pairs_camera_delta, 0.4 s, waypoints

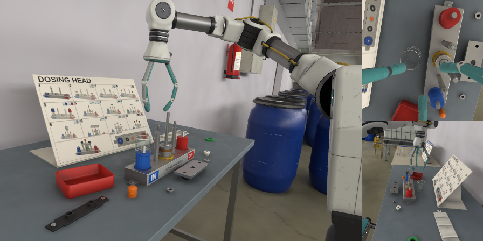R -90 -44 792, -9 98 19, 62 21 -76, 61, tips 0 -37 199, 32 19 200, -32 19 199. Base. Camera 308, 9 -98 -19

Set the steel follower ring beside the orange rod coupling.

position x=+45 y=+49 z=-17 rotation rx=-3.3 ry=+35.7 rz=+6.8 grip=+1 thumb thumb_x=+0 thumb_y=+0 thumb_z=+0 index index_x=+0 index_y=+0 index_z=+0 middle middle_x=+0 middle_y=+0 middle_z=+0 | base forward=+0 left=+0 turn_left=+0.0
